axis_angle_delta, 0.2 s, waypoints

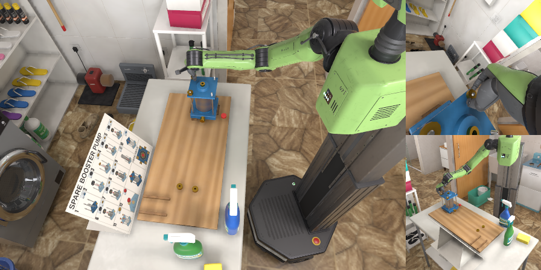R 459 -530 207, -12 -1 -99, 13 -99 0, 10, tips 15 30 124, 16 64 125, 6 44 71, -10 40 63. Base. Camera 532 426 1169, -5 -54 -84, -98 19 -7

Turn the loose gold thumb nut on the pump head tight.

position: 0.0 -0.1 0.1; rotation: 0.00 -0.45 -0.89 5.6; gripper: 0.0; thumb: 0.2 2.5 -0.9; index: 0.3 -2.4 -0.9; middle: 0.0 0.0 -0.2; ring: 0.0 0.0 -0.3
base: 0.0 0.0 0.0
